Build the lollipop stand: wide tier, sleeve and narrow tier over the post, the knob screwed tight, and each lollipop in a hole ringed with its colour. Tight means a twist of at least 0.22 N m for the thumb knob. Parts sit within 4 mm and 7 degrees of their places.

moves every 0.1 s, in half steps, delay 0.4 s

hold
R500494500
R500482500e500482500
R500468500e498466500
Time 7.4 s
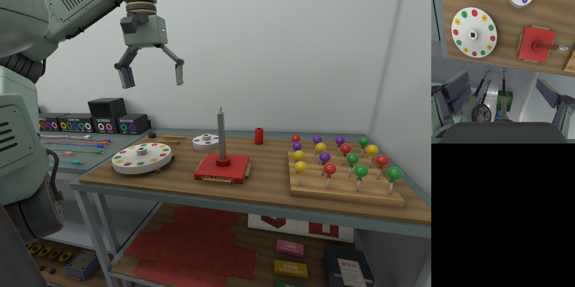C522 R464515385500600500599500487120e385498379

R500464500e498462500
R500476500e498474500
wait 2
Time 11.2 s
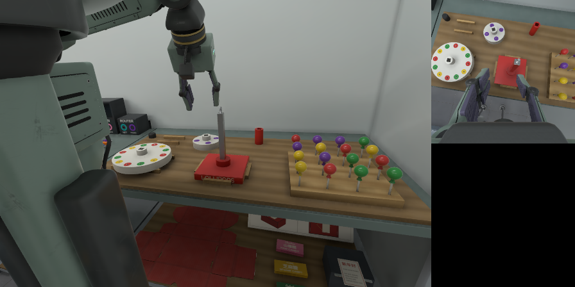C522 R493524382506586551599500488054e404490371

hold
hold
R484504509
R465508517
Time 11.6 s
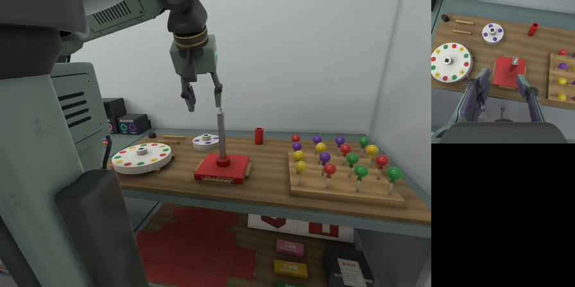C522 R494525381507586551599500488054e405492374

R441518530
R425528539
R418536541e415564467
R414538543e410556445
R414538543e411546427
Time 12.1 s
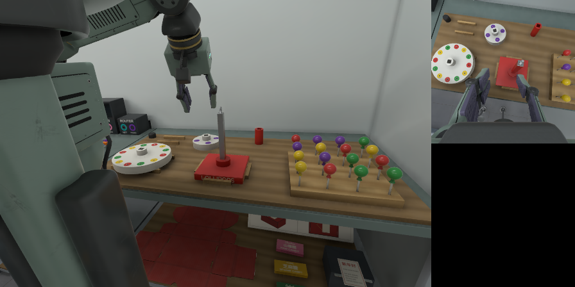C522 R490526384507586551599500488054e402494374

R412538543e419548423
R412540543e431560433
R414540543e439556428
R414542543e447546422
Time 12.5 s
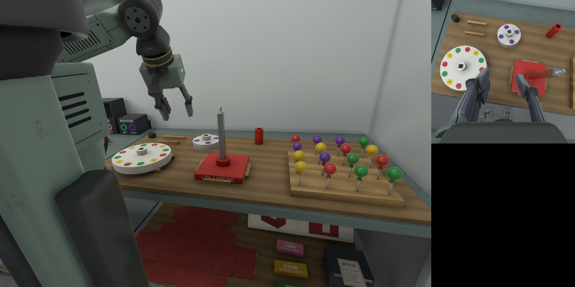C522 R473533393507586551599499487054e385507368

R416540541502500502500e455550430
R419540539
R423542539
R447538528
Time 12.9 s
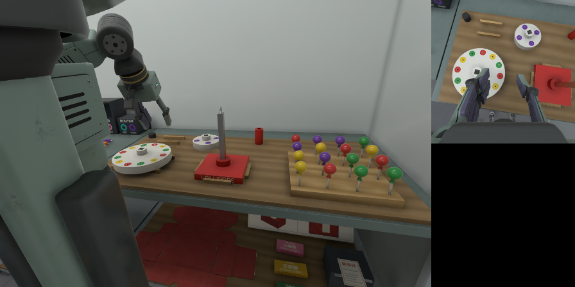C522 R455542402507586551599499487054e369519353

R472534513
R492522504
R498512502
hold
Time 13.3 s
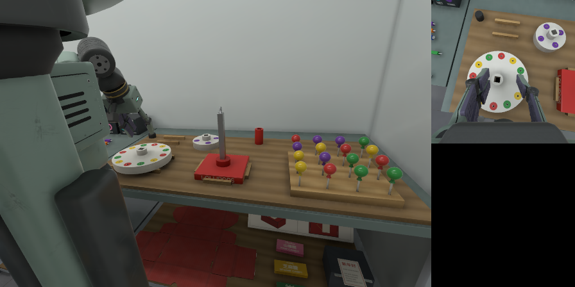C522 R438550411507586551599500487054e361531341

hold
hold
R500516500
R500534500498500500500
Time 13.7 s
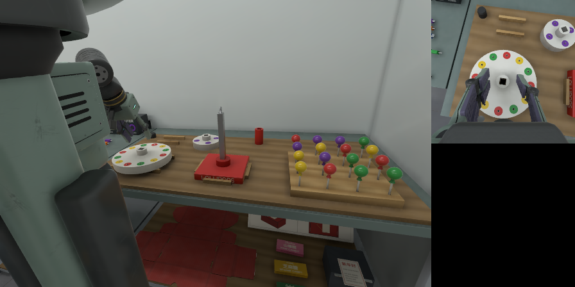C522 R436554412506586551599500487054e360536338

R500544498
R500542498500500500492
R500530500
R500522500
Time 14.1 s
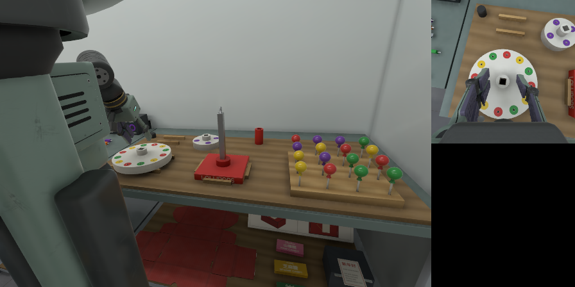C522 R436556412506586551599500487054e360536338

hold
R500504500
hold
R500500500500500500474
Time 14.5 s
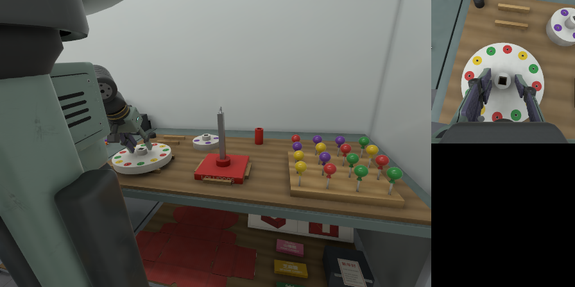C522 R437564412506586551599500487046e359541337

hold
hold
hold
hold
hold
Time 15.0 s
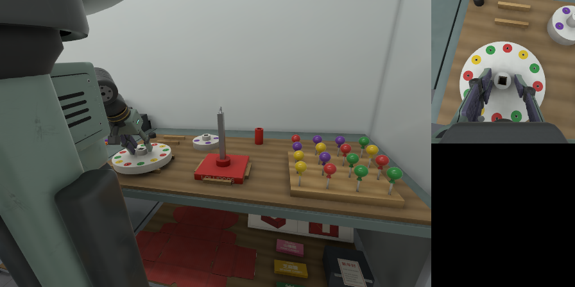C522 R437565412506586551599500487045e359542337

hold
hold
R502478500
R508454498
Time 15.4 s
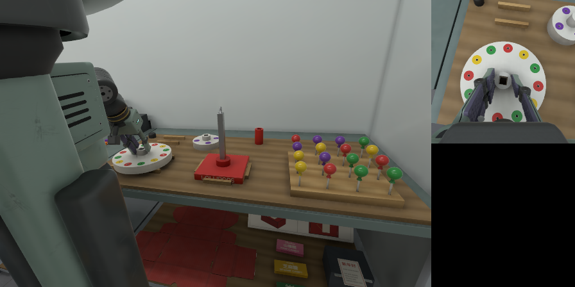C522 R436565412506586551599500487033e359542337

R528428493
R553418484500500500500
R571414481
R577416479
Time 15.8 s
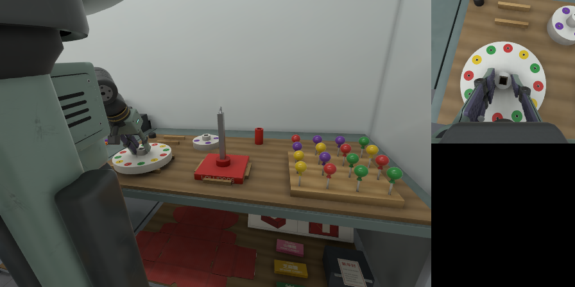C522 R437564412506586551599500487033e359541337

R579416479
R581416479
R583418479
R583422479
